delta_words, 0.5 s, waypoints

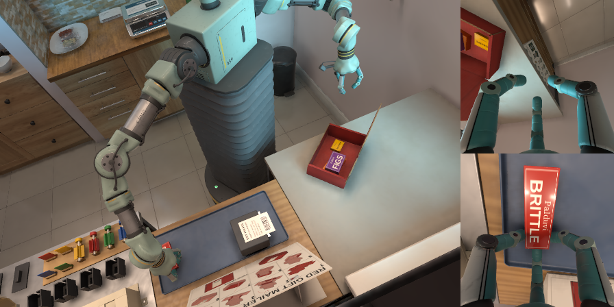R -374 1003 200, 0 100 0, 100 0 1, 30, tips 0 -27 145, 21 17 144, -13 7 141. L 367 846 871, 16 98 -12, -40 18 90, 42, tips 0 29 146, 25 -15 147, -25 -15 147. Base. Camera 1802, -13 82 56, 99 16 0

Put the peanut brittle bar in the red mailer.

R up 34 close 15t500524488i481468481m508499496 L right 0 open 1t500500500i500500500m500501499 B500500500
